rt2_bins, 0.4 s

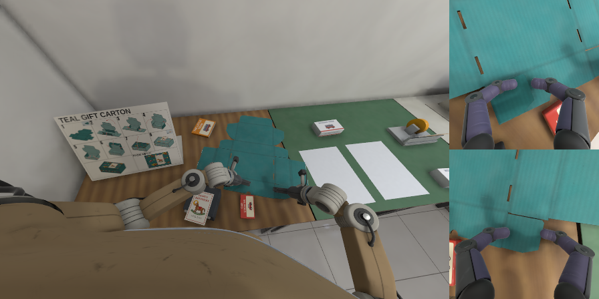R 374 -182 11, 38 27 -89, 22 -96 -20, 48, tips 0 -31 130, 0 33 131. L 374 19 14, 40 -32 -86, -25 -94 23, 21, tips 0 19 130, 0 -19 131. Base. Head 14 55. Camera 83 15 658, 56 14 -82, 24 -97 0

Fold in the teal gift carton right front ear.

0 128 128 131 128 128 128 193 128 128 128 128 126 126 128 128 128 128 128 128 195 128 128 128 128 128 128 128 128 128 128 128
